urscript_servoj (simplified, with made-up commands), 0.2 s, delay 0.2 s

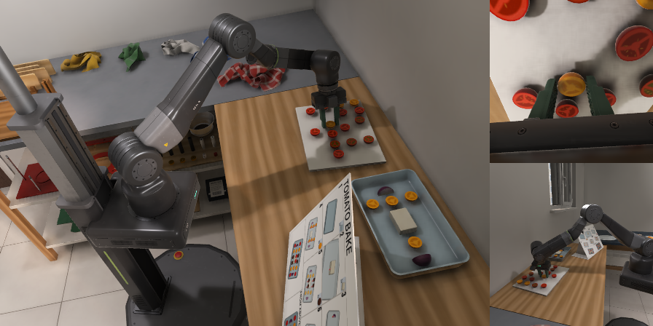R joints -44 67 50 -14 70 -59, 615 370 33, 8 -25 -97, 95 31 0, 37. Torso joints 531. Base. Camera 540 -705 938, -17 69 -71, 99 11 -13
servoj([-0.7610, 1.1675, 0.8805, -0.2512, 1.2178, -1.0232])
rq_move(170)
set_torso([0.531])
set_base([0.000, 0.000, 0.0000])

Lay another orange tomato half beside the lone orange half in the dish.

servoj([-0.7607, 1.1518, 0.8792, -0.2496, 1.2341, -1.0280])
rq_move(187)
set_base([0.000, 0.000, -0.0001])
